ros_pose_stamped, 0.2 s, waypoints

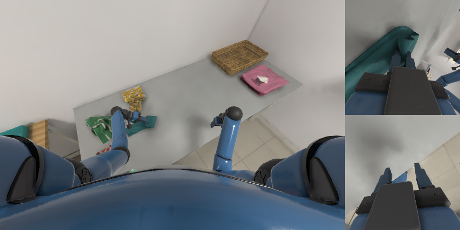R 424 -301 919, 18 0 -98, 0 -100 0, 60. L 500 199 832, 2 -77 -64, 2 -64 77, 15. Base. Head 0 60. Camera 97 0 1626, 50 0 -87, 0 -100 0
right_pose: {position: {x: 0.4241, y: -0.3008, z: 0.9188}, orientation: {x: 0.996, y: -0.001, z: 0.088, w: 0.001}}
right_gripper: {position: 0.0604}
left_pose: {position: {x: 0.4996, y: 0.1990, z: 0.8319}, orientation: {x: 0.906, y: 0.015, z: 0.006, w: 0.423}}
left_gripper: {position: 0.0150}
base: {forward: 0.0000, left: 0.0000, turn_left: 0.000}
head: {pan: 0.002, tilt: 1.048}

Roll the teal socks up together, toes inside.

right_pose: {position: {x: 0.4244, y: -0.3007, z: 0.9187}, orientation: {x: 0.996, y: -0.001, z: 0.088, w: 0.001}}
left_pose: {position: {x: 0.4996, y: 0.2140, z: 0.8369}, orientation: {x: 0.905, y: 0.013, z: 0.006, w: 0.425}}
left_gripper: {position: 0.0283}
base: {forward: 0.0008, left: -0.0004, turn_left: -0.001}
